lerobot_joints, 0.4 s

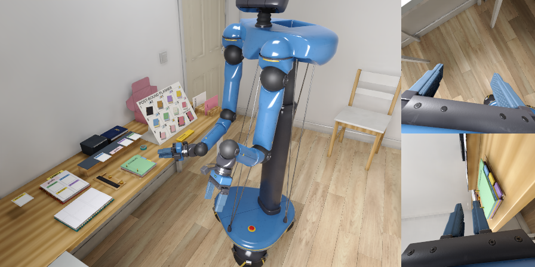R joints -41 4 81 -87 -57 -3, 580 -34 84, 95 -29 -9, -11 -7 -99, 20. L joints 34 4 125 0 -102 149, 444 457 142, 39 25 -89, 10 -97 -23, 94. Torso joints 642. Base. Camera 689 1193 919, -23 -83 -51, -96 29 -4
{"right_j1.pos": -40.6, "right_j2.pos": 4.4, "right_j3.pos": 80.8, "right_j4.pos": -87.2, "right_j5.pos": -57.2, "right_j6.pos": -2.9, "right_grip.pos": 21, "left_j1.pos": 33.7, "left_j2.pos": 4.4, "left_j3.pos": 124.9, "left_j4.pos": 0.4, "left_j5.pos": -102.0, "left_j6.pos": 149.3, "left_grip.pos": 100, "t1.pos": 642.1, "forward.pos": 0.0, "left.pos": 0.0, "turn_left.pos": 0.0}

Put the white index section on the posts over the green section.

{"right_j1.pos": -40.7, "right_j2.pos": 3.8, "right_j3.pos": 81.7, "right_j4.pos": -87.2, "right_j5.pos": -57.4, "right_j6.pos": -3.0, "right_grip.pos": 21, "left_j1.pos": 33.8, "left_j2.pos": 4.0, "left_j3.pos": 125.9, "left_j4.pos": 0.5, "left_j5.pos": -102.3, "left_j6.pos": 149.2, "left_grip.pos": 100, "t1.pos": 642.1, "forward.pos": -17.7, "left.pos": -8.2, "turn_left.pos": 0.0}
